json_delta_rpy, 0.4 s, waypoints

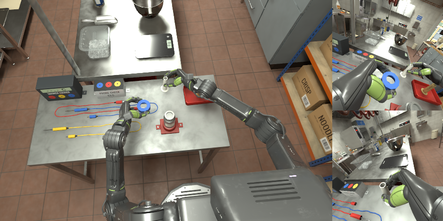R 639 121 133, 7 82 -57, 100 -7 1, 15, tips 15 32 124, 24 62 125, 6 63 126, -10 43 56, -22 41 51. L 496 237 173, 39 -72 -58, -87 -48 1, 50, tips 15 -14 124, 24 -78 125, 7 -79 125, -10 -43 55, -22 -42 51. Base. Camera 66 168 995, 44 -3 -90, -10 -99 -1

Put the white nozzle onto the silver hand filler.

{"right": {"position": {"x": -71.6, "y": -0.4, "z": 76.6}, "rotation": {"roll": 0.1, "pitch": 0.2, "yaw": 3.7}, "grip": 0.00, "thumb": {"thumb_x": 1.3, "thumb_y": 16.9, "thumb_z": -5.2}, "index": {"index_x": -1.3, "index_y": -7.8, "index_z": -2.6}, "middle": {"middle_x": -0.4, "middle_y": -9.0, "middle_z": -3.4}, "ring": {"ring_x": -0.1, "ring_y": 0.2, "ring_z": -0.4}, "little": {"little_x": 0.5, "little_y": -0.2, "little_z": 0.3}}, "left": {"position": {"x": -0.1, "y": 0.1, "z": 0.0}, "grip": 0.36, "thumb": {"thumb_x": 3.9, "thumb_y": -43.0, "thumb_z": -14.5}, "index": {"index_x": -2.4, "index_y": 22.4, "index_z": -5.0}, "middle": {"middle_x": -1.0, "middle_y": 21.2, "middle_z": -6.1}, "ring": {"ring_x": -0.1, "ring_y": -0.3, "ring_z": -0.3}, "little": {"little_x": 0.4, "little_y": 0.0, "little_z": 0.0}}, "base": {"forward": -0.2, "left": 0.0, "turn_left": 0.0}}
